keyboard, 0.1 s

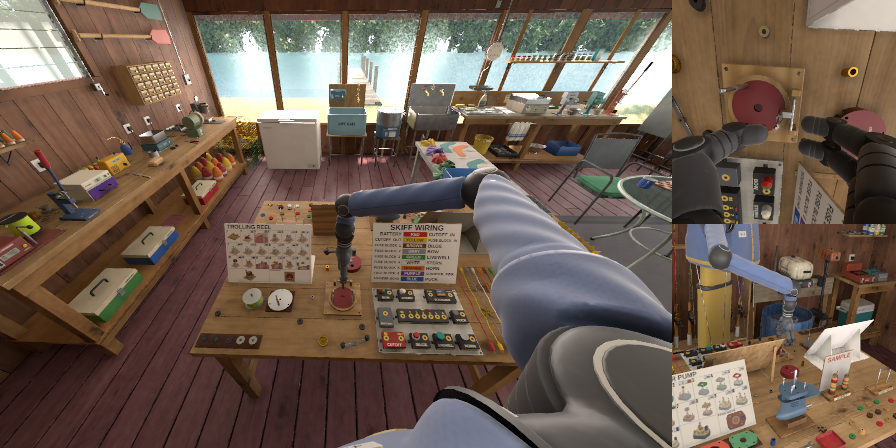R 31 827 648, -1 100 -5, 3 5 100, 37, tips 0 -30 159, 15 29 160, -15 29 160. Base. Camera 936, 0 64 77, 100 0 0

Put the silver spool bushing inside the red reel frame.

> a8 r11 s2 q2 x11
